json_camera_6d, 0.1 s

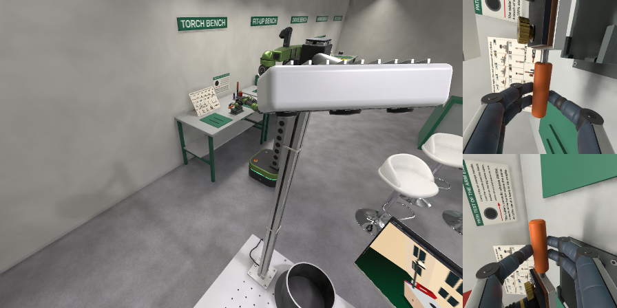R 159 -720 2611, -70 -3 71, 32 89 34, 17, tips 0 -17 143, 12 17 146, -12 17 146. L -9 -598 2452, -72 -9 69, 26 88 39, 16, tips 0 18 144, 12 -16 146, -12 -15 146. Base. Camera 1866, 1 -81 -59
{"right": {"position": [0.159, -0.720, 2.611], "rotation": [0.640, -0.464, 0.613, 0.315, 0.886, 0.341], "gripper": 0.017, "thumb": [0.000, -0.017, 0.143], "index": [0.012, 0.017, 0.146], "middle": [-0.012, 0.017, 0.146]}, "left": {"position": [-0.009, -0.598, 2.452], "rotation": [0.642, -0.460, 0.613, 0.264, 0.884, 0.386], "gripper": 0.016, "thumb": [0.000, 0.018, 0.144], "index": [0.012, -0.016, 0.146], "middle": [-0.012, -0.015, 0.146]}, "base": [0.000, 0.000, 0.000]}

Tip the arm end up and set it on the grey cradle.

{"right": {"position": [0.161, -0.734, 2.596], "rotation": [0.645, -0.526, 0.555, 0.358, 0.849, 0.389], "gripper": 0.002, "thumb": [0.000, 0.009, 0.130], "index": [0.012, -0.009, 0.134], "middle": [-0.012, -0.010, 0.133]}, "left": {"position": [-0.007, -0.595, 2.453], "rotation": [0.646, -0.528, 0.551, 0.320, 0.843, 0.432], "gripper": 0.002, "thumb": [0.000, -0.012, 0.128], "index": [0.012, 0.007, 0.135], "middle": [-0.012, 0.007, 0.135]}, "base": [0.000, 0.000, 0.000]}
